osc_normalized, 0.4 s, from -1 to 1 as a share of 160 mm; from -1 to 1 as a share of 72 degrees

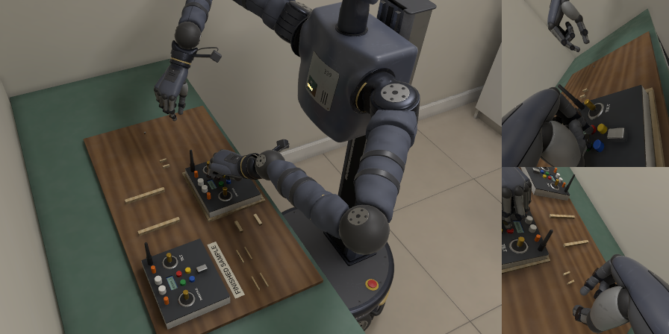R 451 -214 138, 1 0 -100, 81 59 1, 7, tips 15 31 124, 16 63 126, 7 43 74, -10 40 66, -22 39 60. L 411 0 57, 17 -30 -94, -45 82 -35, 0, tips 21 -44 80, 16 -53 126, 6 -43 75, -10 -40 66, -22 -39 59. Base. Camera 764 894 1018, -32 -64 -69, -90 44 1

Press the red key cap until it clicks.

[0.000, 0.000, 0.000, 0.000, 0.000, 0.000, 0.84, 0.000, 0.000, 0.000, 0.000, 0.000, 0.000, 0.000, 0.000, 0.000, 0.000, 0.000, 0.000, 0.000, 0.000, 0.000, 0.016, -0.039, 0.121, 0.000, 0.000, 0.000, 1.00, 0.000, 0.000, 0.000, 0.007, 0.031, -0.012, 0.000, 0.000, 0.000, 0.000, 0.000, 0.000, 0.000, 0.000, 0.000, 0.000, 0.000, 0.000]
